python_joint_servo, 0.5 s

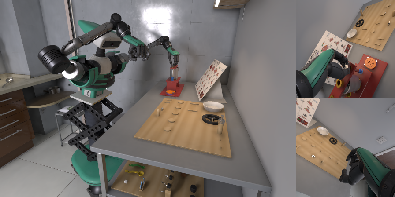R joints 151 66 -95 114 -86 91 -132, 470 -235 328, 6 0 -100, 100 1 6, 17, tips 17 24 106, 17 70 108, 6 43 74, -10 40 66, -21 39 59. L joints 137 74 -99 99 102 -74 -3, 544 324 237, 4 5 -100, -87 49 -1, 7, tips 16 -36 124, 23 -59 125, 6 -58 124, -11 -43 56, -22 -41 51. Torso joints 160. Base. Camera 781 -1035 447, -29 89 -35, 95 31 0
right.servo_j([2.642, 1.151, -1.649, 1.993, -1.499, 1.583, -2.310])
right.gripper.move(0.017)
right.move_thumb(0.017, 0.024, 0.106)
right.move_index(0.017, 0.070, 0.108)
right.move_middle(0.006, 0.043, 0.074)
right.move_ring(-0.010, 0.040, 0.066)
right.move_little(-0.021, 0.039, 0.059)
left.servo_j([2.399, 1.284, -1.736, 1.731, 1.780, -1.284, -0.056])
left.gripper.move(0.007)
left.move_thumb(0.016, -0.036, 0.124)
left.move_index(0.023, -0.059, 0.125)
left.move_middle(0.006, -0.058, 0.124)
left.move_ring(-0.011, -0.043, 0.056)
left.move_little(-0.022, -0.041, 0.051)
torso.move(0.160)
base.move(0.000, 0.000, 0.000)

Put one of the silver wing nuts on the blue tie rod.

right.servo_j([2.641, 1.151, -1.650, 1.993, -1.500, 1.582, -2.311])
right.move_index(0.017, 0.069, 0.108)
left.servo_j([2.270, 1.114, -1.685, 1.339, 2.250, -1.525, -1.021])
left.gripper.move(0.000)
left.move_thumb(0.016, -0.043, 0.122)
left.move_index(0.023, -0.055, 0.124)
left.move_middle(0.006, -0.055, 0.123)
left.move_ring(-0.010, -0.043, 0.056)
left.move_little(-0.021, -0.041, 0.051)
